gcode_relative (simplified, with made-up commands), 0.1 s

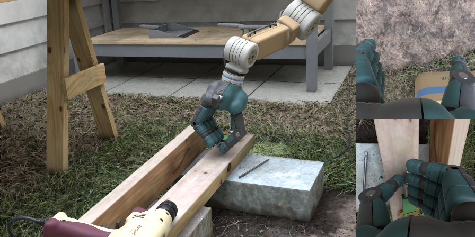R 631 -490 175, 20 -28 -94, 26 -91 32, 7, tips 0 -40 181, 43 -7 167, 14 -7 167, -14 -7 167, -43 -7 167. L 454 241 234, 0 0 -100, 0 -100 0, 156, tips 0 97 180, 43 -93 183, 14 -93 183, -14 -93 183, -43 -93 183. Camera 1708 394 694, -69 -65 -31, -67 74 -8

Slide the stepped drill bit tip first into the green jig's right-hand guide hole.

T1 G91 G1 X0.0 Y0.0 Z0.0 A0.0 B0.0 C0.0 S7.4
T1 M100 (thumb) 0.0 -2.1 0.1
